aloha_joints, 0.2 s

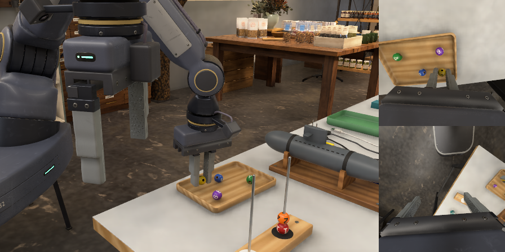R joints -15 20 -3 98 -20 68 21, 444 -179 240, 0 0 -100, 0 100 0, 110. L joints -38 58 -46 100 24 40 119, 467 162 33, -4 5 -100, -75 -66 0, 19. Torso joints 523. Camera 605 -528 396, -22 92 -33, 97 23 0
[-0.656, 1.017, -0.796, 1.750, 0.417, 0.692, 2.084, 0.18, -0.261, 0.351, -0.049, 1.712, -0.353, 1.180, 0.367, 1.00, 0.523]

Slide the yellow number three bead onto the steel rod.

[-0.682, 0.890, -0.805, 1.766, 0.412, 0.719, 2.049, 0.14, -0.261, 0.350, -0.049, 1.712, -0.353, 1.180, 0.367, 1.00, 0.523]
